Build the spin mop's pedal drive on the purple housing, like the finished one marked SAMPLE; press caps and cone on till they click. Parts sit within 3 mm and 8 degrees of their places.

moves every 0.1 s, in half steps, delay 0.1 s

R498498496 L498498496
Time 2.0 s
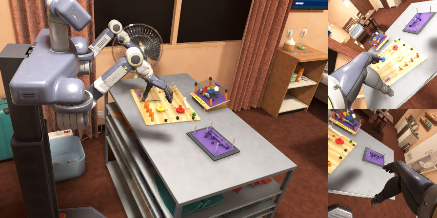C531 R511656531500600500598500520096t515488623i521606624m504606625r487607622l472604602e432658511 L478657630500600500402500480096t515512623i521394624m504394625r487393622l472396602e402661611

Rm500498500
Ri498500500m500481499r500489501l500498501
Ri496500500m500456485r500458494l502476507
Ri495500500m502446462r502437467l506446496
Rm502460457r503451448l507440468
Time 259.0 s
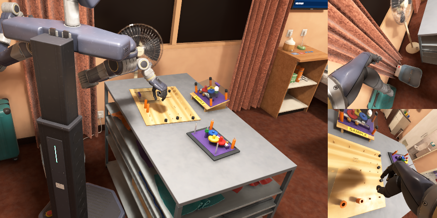C531 R513700612500600500598500482014t515526624i515567625m506543574r490540565l478539559e419664580 L321650664500600500472500404096t515512623i521394624m504394625r487393622l472396602e303654587

R430516527500512500500e468484466
R459530515
R484530505500502503500
R496516501
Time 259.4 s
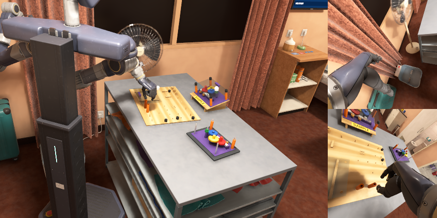C531 R502705617500600500597500477014t515526624i515567625m506543574r490540565l478539559e414663574 L321650664500600500472500404096t515512623i521394624m504394625r487393622l472396602e303654587

hold
hold
hold
hold
hold
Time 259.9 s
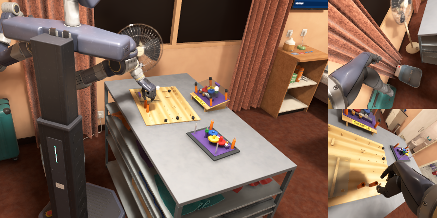C531 R502705617500600500597500477014t515526624i515567625m506543574r490540565l478539559e415663574 L321650664500600500472500404096t515512623i521394624m504394625r487393622l472396602e303654587

hold
hold
R502522496
R502544496
R500546497
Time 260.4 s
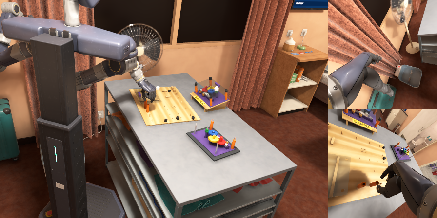C531 R502710617500600500597500477014t515526624i515567625m506543574r490540565l478539559e415665573 L321650664500600500472500404096t515512623i521394624m504394625r487393622l472396602e303654587

R500534497
R500518497
hold
hold
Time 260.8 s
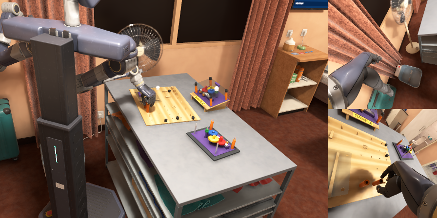C531 R502715617500600500597500477014t515526624i515567625m506543574r490540565l478539559e416666571 L321650664500600500472500404096t515512623i521394624m504394625r487393622l472396602e303654587

hold
Rt500504500i500496500
hold
Ri500495500
Rt500503500i500495500
Ri500495500
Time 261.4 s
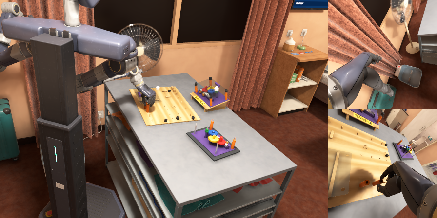C531 R502715617500600500597500477008t515530624i515562625m506543574r490540565l478539559e416666571 L321650664500600500472500404096t515512623i521394624m504394625r487393622l472396602e303654587

Rt500503501i501495500
Rt500503500
Rt500502499i500497499
Rt501506498i501493497m500500498r500501498l500501498
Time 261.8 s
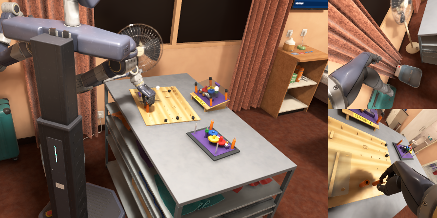C531 R502715617500600500597500477004t515532625i516559626m506543574r490540565l478539559e416666571 L321650664500600500472500404096t515512623i521394624m504394625r487393622l472396602e303654587

Rt501507498i501492497m501500497r500500497l501501497
Rt501509498i502492498
Ri501493498m500500497r500500497l501501498
Rm500500497r500500497l500500498
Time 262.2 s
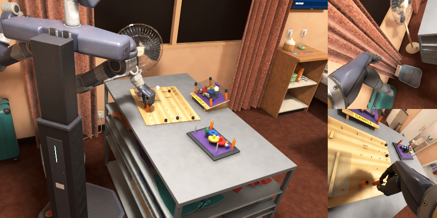C531 R502715617500600500597500477003t515532624i516558625m507543571r491540563l479540557e416666571 L321650664500600500472500404096t515512623i521394624m504394625r487393622l472396602e303654587

Ri501492497m500500497l500500498
Rm500500497r500500497l500500498
R503482498
R502454496m500500497r499501498l500501498
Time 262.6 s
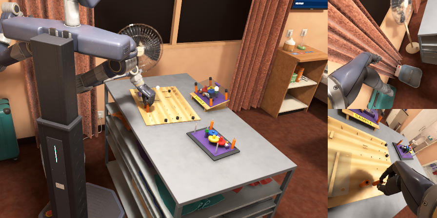C531 R502715617500600500597500477003t515532624i516558625m507544567r491540559l479540554e416666572 L321650664500600500472500404096t515512623i521394624m504394625r487393622l472396602e303654587

R516438481
R542442456m500500497r500501498l500501498e501486524
R565456437e512496531
R574472426e525508534
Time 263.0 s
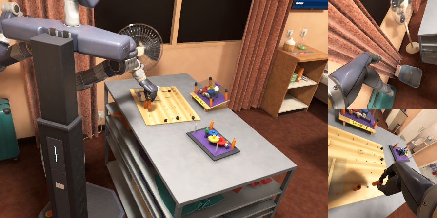C531 R508703611500600500597500477003t515532624i516558625m507544564r490541557l478541552e417663577 L321650664500600500472500404096t515512623i521394624m504394625r487393622l472396602e303654587

R579482422m500501499r499502499e536516536
R579486422e547520540
R578486420
R578486420
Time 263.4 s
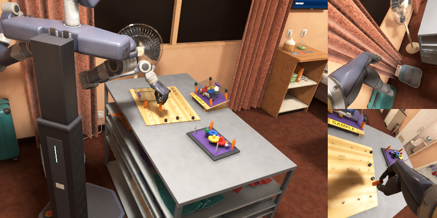C531 R525699594499600500597501477004t515532624i516558625m507545563r490542556l478541551e427667586 L321650664500600500472500404096t515512623i521394624m504394625r487393622l472396602e303654587

R578484420
R579484422
R578486420
R578486420
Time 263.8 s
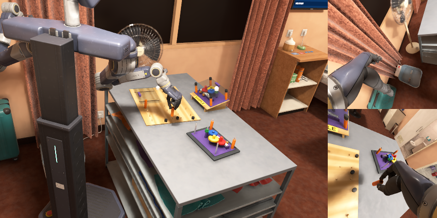C531 R542695578499600500597501477004t515532624i516558625m507545563r490543556l478541551e449673595 L321650664500600500472500404096t515512623i521394624m504394625r487393622l472396602e303654587

R578486420
R578486420
R578486420e623490509
R578486420e623482502
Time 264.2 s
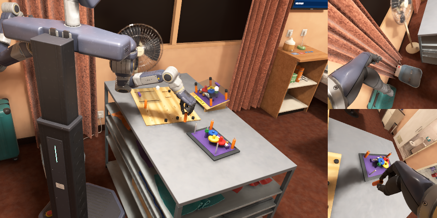C531 R558692561499600500597501477004t515532624i516558625m507545563r490543556l478541551e476673599 L321650664500600500472500404096t515512623i521394624m504394625r487393622l472396602e303654587

R578484420e619478490
R578484420e613476479
R579486422e608472471
R579486422e602468463
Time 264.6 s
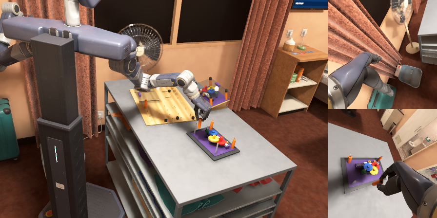C531 R577689542499600500597501477004t515532624i516558625m507545563r490543556l478541551e502668594 L321650664500600500472500404096t515512623i521394624m504394625r487393622l472396602e303654587

R578490423e590468457
R573498427500502497500e576472452
R556512441
R532532469
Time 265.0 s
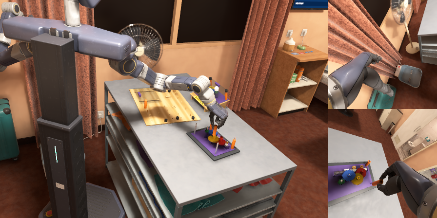C531 R591688528499600500597501477004t515532624i516558625m507545563r490543556l478541551e519662584 L321650663500600500472500404096t515512623i521394624m504394625r487393622l472396602e303654587

R512534489
R502518499
hold
hold
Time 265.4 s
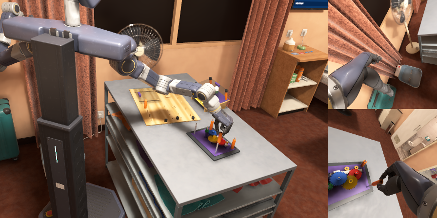C531 R594693526500600500597500476004t515532624i516558625m507545563r490543556l478541551e519664583 L321650664500600500472500404096t515512623i521394624m504394625r487393622l472396602e303654587

hold
hold
hold
hold
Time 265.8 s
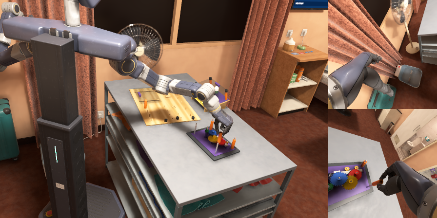C531 R594693526500600500597500476004t515532624i516558625m507545563r490543556l478541551e519664583 L321650664500600500472500404096t515512623i521394624m504394625r487393622l472396602e303654587

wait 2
R499504498
R496508498
R496510498
R499510498
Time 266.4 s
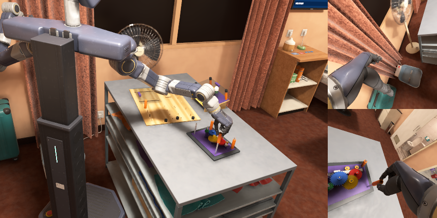C531 R594694526500600500597500476004t515532624i516558625m507545563r490543556l478541551e518665583 L321650664500600500472500404096t515512623i521394624m504394625r487393622l472396602e303654587

R500512500t502509497i501493498
R500510500
R499506498
hold
